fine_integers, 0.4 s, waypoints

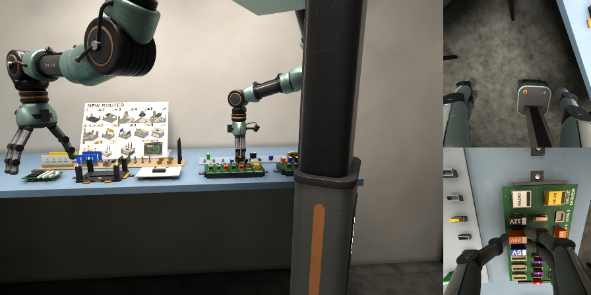R 282 -371 57, 0 0 -100, -56 83 0, 23, tips 0 -20 145, 12 20 147, -12 20 147. L 545 238 155, 0 0 -100, 0 -100 0, 126, tips 0 75 145, 12 -74 147, -12 -74 147. Base. Camera -186 606 334, 48 -85 -21, -87 -49 -1
28172,-37090,5721,9113,-30039,-8,2312,0,-2039,14522,1152,1973,14658,-1152,1994,14657,54488,23753,15531,-31398,-1,31,12610,0,7514,14544,1152,-7408,14653,-1151,-7408,14653,0,0,0

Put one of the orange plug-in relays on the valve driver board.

28211,-37022,5376,9109,-30040,-6,838,0,-1626,14411,1152,1684,14572,-1151,1706,14573,54490,23740,15530,-31404,-1,45,12610,0,7515,14544,1151,-7410,14652,-1152,-7410,14652,-3,13,0
